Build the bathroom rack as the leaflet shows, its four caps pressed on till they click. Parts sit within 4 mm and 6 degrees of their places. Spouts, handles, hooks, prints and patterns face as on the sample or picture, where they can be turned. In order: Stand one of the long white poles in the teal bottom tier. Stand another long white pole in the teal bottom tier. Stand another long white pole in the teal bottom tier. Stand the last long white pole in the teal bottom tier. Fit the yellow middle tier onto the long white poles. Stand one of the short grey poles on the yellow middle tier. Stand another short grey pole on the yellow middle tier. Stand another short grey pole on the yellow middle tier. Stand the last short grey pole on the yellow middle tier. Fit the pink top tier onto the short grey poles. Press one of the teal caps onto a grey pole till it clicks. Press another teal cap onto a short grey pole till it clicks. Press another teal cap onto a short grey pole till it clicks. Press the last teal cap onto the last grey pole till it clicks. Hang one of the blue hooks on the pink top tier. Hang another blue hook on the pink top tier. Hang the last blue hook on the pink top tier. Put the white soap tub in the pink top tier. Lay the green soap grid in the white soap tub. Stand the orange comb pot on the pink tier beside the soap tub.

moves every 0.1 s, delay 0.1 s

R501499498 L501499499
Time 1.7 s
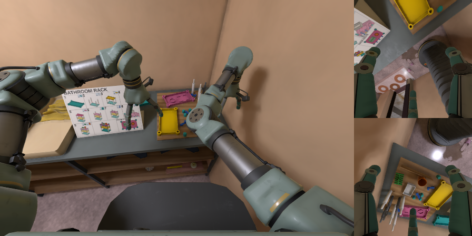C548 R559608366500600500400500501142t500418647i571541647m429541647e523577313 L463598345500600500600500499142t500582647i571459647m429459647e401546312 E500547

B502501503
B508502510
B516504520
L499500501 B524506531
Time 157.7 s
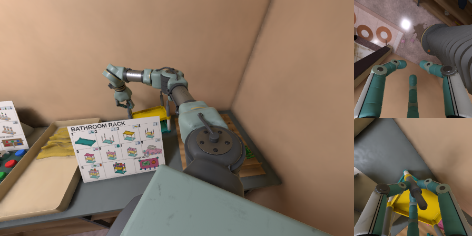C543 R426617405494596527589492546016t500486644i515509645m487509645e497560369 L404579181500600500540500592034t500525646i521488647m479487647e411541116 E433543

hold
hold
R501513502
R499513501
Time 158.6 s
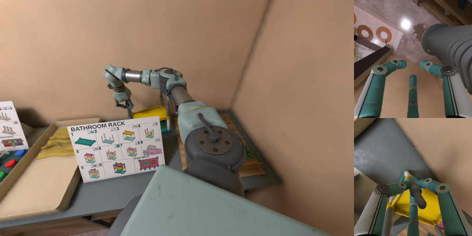C543 R425617405494596527589492546016t500486644i516508645m487509644e495560369 L404579182500600500540500592034t500525646i521488647m479487647e410541116 E433543

R501503500t500499500i501500500m499500500
R502501500t500498500i501501500m499501500
R502499500t500496500i502501500m498501500
R502495499t500496500i503502500m498501500
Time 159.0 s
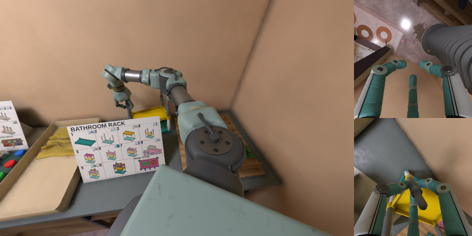C543 R425617404495596526589492546020t500485645i518510646m485511645e495560368 L404579181500600500540500592034t500525646i521488647m479487647e411541115 E433543

R502488499t500486501i511506500m488506501
R502482498t500478502i518510501m478511501
R502472499t500472502i523514501m474513501
R501464498t500471501i525515500m474514500
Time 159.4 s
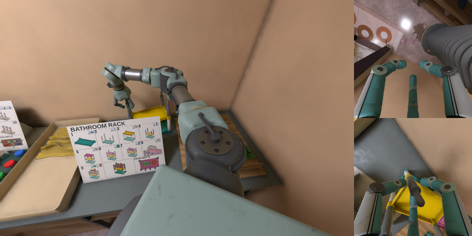C543 R426614403495596526588492546043t500471646i526515646m475516646e497558368 L404579181500600500540500592034t500525646i521488647m479487647e412541114 E433543

R501455495t500471500i525515500m476513500
R502450489t500472500i525515500m476514500
R503451482t500474499i525514498m476514499
R504456478t500477496i524514493m476514494
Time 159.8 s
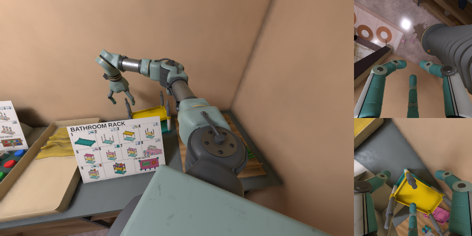C543 R426600402495596526588492546113t500435647i556532648m444532647e497551368 L404579181500600500540500592034t500525646i521488647m479487647e412541114 E433543

R505465479t500481493m483510493
R508474482499501500500t500487494
R518485485498501499500t500493496i504502497
R530493486498501499500
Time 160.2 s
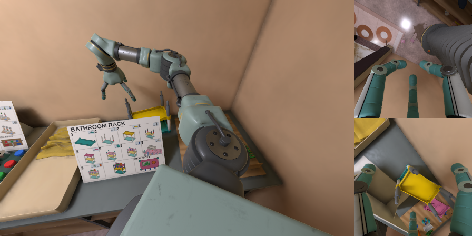C543 R427587395495596526589492546142t500409641i579545641m421546641e498544368 L404579181500600500540500592034t500525646i521488647m479487647e411541114 E433543

R546502486497501499500
R557508486497501500500t500501500
R563513486496502500500
R565516487496502500500
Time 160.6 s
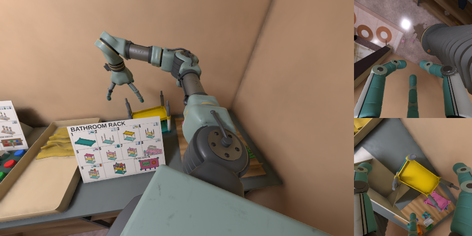C543 R441587390496597524589493545142t500406640i581546640m420547640e512545370 L404579181500600500540500592034t500525646i521488647m479487647e412541114 E433543

R565517490496502499500
R565518493496501499500
R565518496496501499500
R565517499496502499500
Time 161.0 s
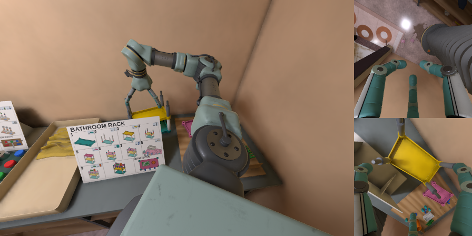C543 R463593386497598519590494543142t500407640i581546640m420547640e534550369 L404579181500600500540500592034t500525646i521488647m479487647e411541114 E433543

R565517503496502499500
R565517507496502499500
R564517511496501499500
R564517514497502499500
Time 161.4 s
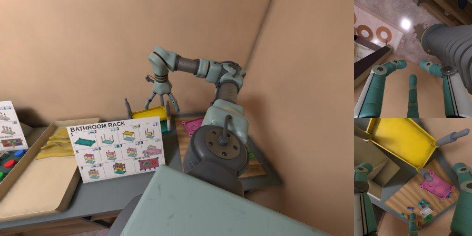C543 R486600387498599515591496542142t500407640i581546640m420547640e555553362 L404579181500600500540500592034t500525646i521488647m479487647e411541114 E433543

R562516518497502499500
R562517520497502499500
R559520522496501500500e530505478
R557526523497501500500e524508481
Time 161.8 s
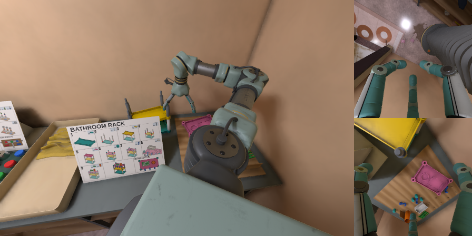C543 R508607392499599510592497540142t500407640i581546640m420547640e571555353 L404579181500600500540500592034t500525646i521488647m479487647e411541115 E433543

R551535521497502500500e517509486
R544543519497502499500e510509491
R535552514497502499500e503511497
R527557511497501499500e499515499
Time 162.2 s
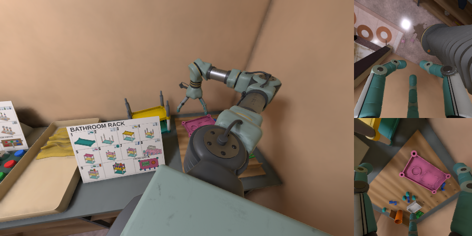C543 R527618400499600506592499538142t500407640i581546640m420547640e578557348 L404579181500600500540500592034t500525646i521488647m479487647e410541115 E433543

R519559507497501500500e494517503
R512556504497501500500e491515505
R507550502e489513507
R504541500499501499500e489511507
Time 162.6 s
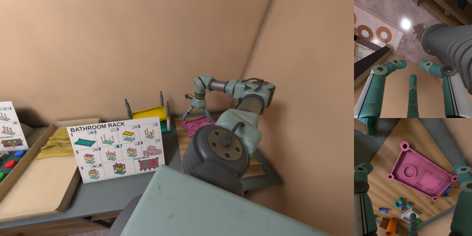C543 R535640403500600501593500537142t500407640i581546640m420547640e576563348 L404580181500600500540500592034t500525646i521488647m479487647e410541115 E433543

R501530500
R501520499500501500500
R500511499
hold
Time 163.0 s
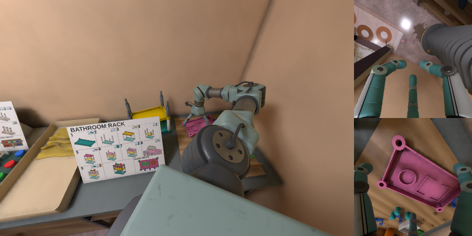C543 R536653404501600500593499536142t500407640i581546640m420547640e573566351 L404580181500600500540500592034t500525646i521488647m479487647e411541114 E433543

R500500498
R501499498
hold
hold
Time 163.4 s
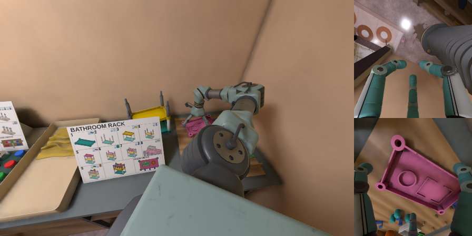C543 R536655404500600500593500536142t500407640i581546640m420547640e572567351 L404580181500600500540500592034t500525646i521488647m479487647e411541114 E433543

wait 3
R500498499
hold
hold
R500504499
R501510500
R501516500
R501518499
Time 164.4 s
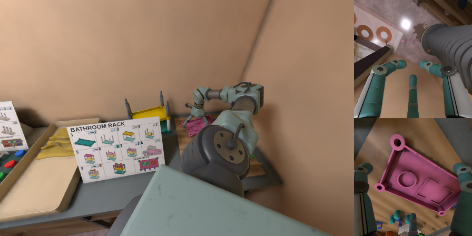C543 R536656404500600500593500536142t500407640i581546640m420547640e572567351 L404580181500600500540500592034t500525646i521488647m479487647e410541115 E433543

R500517499
R500513499
R501507499
hold
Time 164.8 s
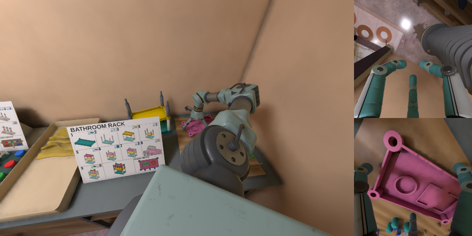C543 R536663404500600500593500536142t500407640i581546640m420547640e569569353 L404580181500600500540500592034t500525646i521488647m479487647e411541114 E433543

hold
hold
Rt500504503i496498503m505497504
hold
R500499499t500504503i496498503m506497504
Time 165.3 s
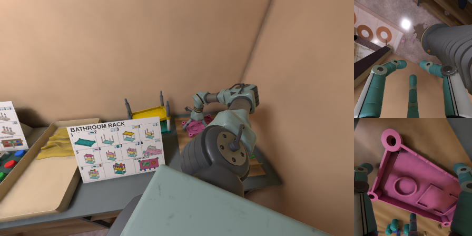C543 R536664404500600500593500536142t500408640i580546640m420546641e569569353 L404580181500600500540500592034t500525646i521488647m479487647e411541114 E433543

Rt500504502i496498503m506496504
Rt500503502i496498503m506496503
Rt500503502i496498503m506496502
Rt500503502i495497503m505497501
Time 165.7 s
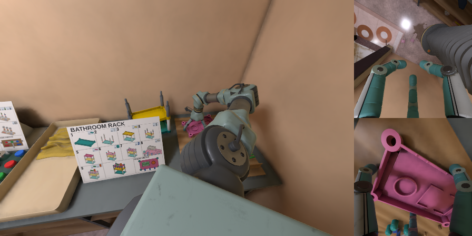C543 R536664404500600500593500536142t500413644i575543644m427542646e569569353 L404580181500600500540500592034t500525646i521488647m479487647e411541114 E433543

Rt500504502i498499501m499501500
Rt500504502
Rt500505501
Rt500503501i493496503m509495503
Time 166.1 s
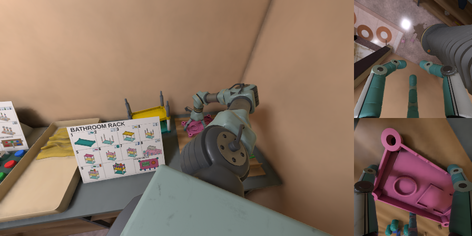C543 R536664404500600500593500536142t500417646i574542645m428541646e569569353 L404580181500600500540500592034t500525646i521488647m479487647e411541114 E433543

Rt500509503i483490506m518490505
Rt500514504i475485507m526485506
Rt500516504i474486507m524488505
R501495498i475488506e502502499
R501489498e504500498
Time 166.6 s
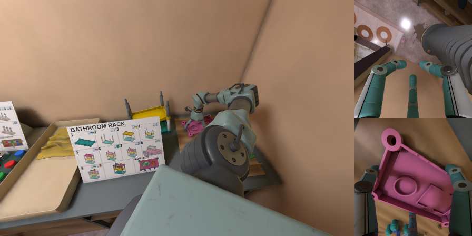C543 R536664404500600500593500536142t500420647i571539646m431538647e569569353 L404580181500600500540500592034t500525646i521488647m479487647e411541115 E433543

R501482499500503500500e505498498
R500476499500509500500e506495497
R500472499500516500500e507494496
R500469498500520500500e508494495
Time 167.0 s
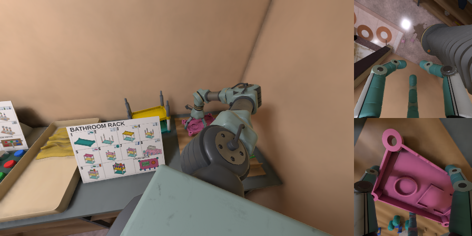C543 R536659404500600500595500532142t500420647i571540646m431538647e571568351 L404579181500600500540500592034t500525646i521488647m479487647e410541114 E433543

R501466499500522500500e508494495
R500465499500523500500
R500465499500524500500
R500466498500524499500
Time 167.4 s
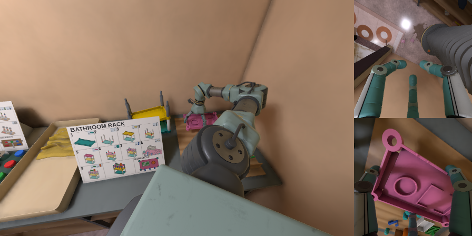C543 R536648404500600500600500507142t500420647i571540646m431538647e574566349 L404579181500600500540500592034t500525646i521488647m479487647e410541114 E433543

R499466499500523499500
R498465499500523500500m524490505e504495497
R497465499500523500500e501497500
R497465498500523500500
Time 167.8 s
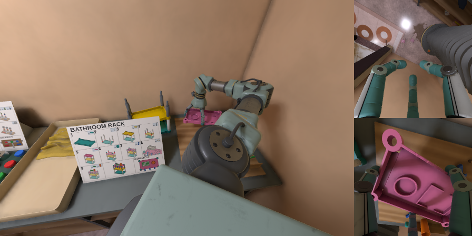C543 R535637404500600500597500478142t500420647i571540646m431539647e576563348 L404579181500600500540500592034t500525646i521488647m479487647e410541114 E433543

R496466498500523499500
R496466498500523500500
R494466498500523500500
R493467498500523500500
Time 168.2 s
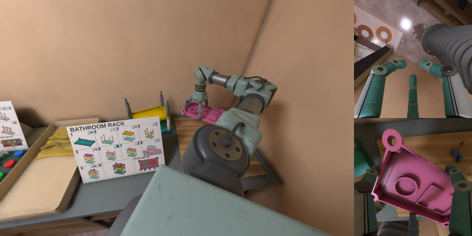C543 R534625404500600500587500450142t500420647i571540646m431539647e577561348 L404579181500600500540500592034t500525646i521488647m479487647e410541114 E433543

R491467498500523500500
R490468497500523500500e493496506
R488468497500523500500e491496508
R487468497500523500500e489497509
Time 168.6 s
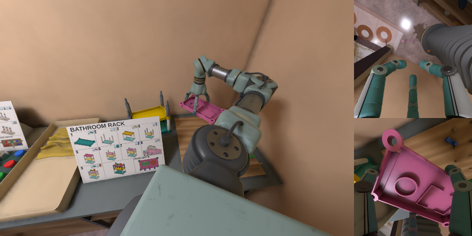C543 R531614404500600501569501428142t500420647i571540646m431539647e576559349 L404579181500600500540500592034t500525646i521488647m479487647e410541114 E433543

R485470497499523500500e488493510
R483470497499523500500e486492511
R481472497500524500500e485493511
R480473497500524500500t501514504m525491505e484493512
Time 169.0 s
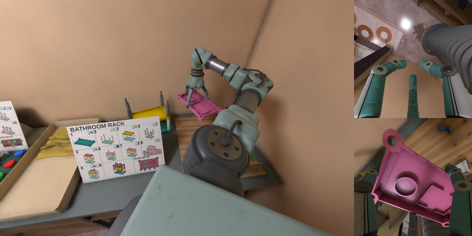C543 R525603403499600500546500411142t500420647i571540646m431539647e572557352 L404579181500600500540500592034t500525646i521488647m479487647e410541114 E433543

R477475497500523500500e483492512
R476478496500523500500e481491513
R479483496500519500500e484494511
Rt501514504e489496507
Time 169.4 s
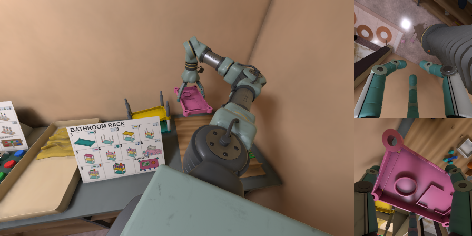C543 R517595403500600501518501402142t500421647i571540646m432539647e567555356 L404579181500600500540500592034t500525646i521488647m479487647e411541114 E433543

R496495498t501514504
Rt501514504
Rt501514504
Rt502514504i475488507
